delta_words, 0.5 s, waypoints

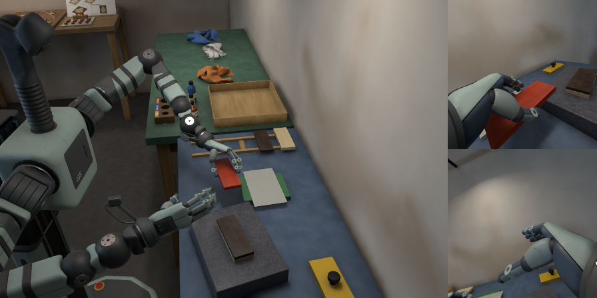R -89 560 635, 42 13 90, 85 -42 -33, 81, tips 13 -10 103, 18 89 104, 3 90 105, -11 90 102. L -22 746 952, 12 75 -65, -97 23 8, 57, tips 17 -13 105, 18 -82 105, 3 -82 105, -11 -71 103. Base. Camera 874, -2 57 82, 100 3 0

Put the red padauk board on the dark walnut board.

R near 1 tipaway 0 L right 14 down 12 near 168 ccw 3 tipright 1 close 15t499494499i500500500m500500500r500505500 B500500500
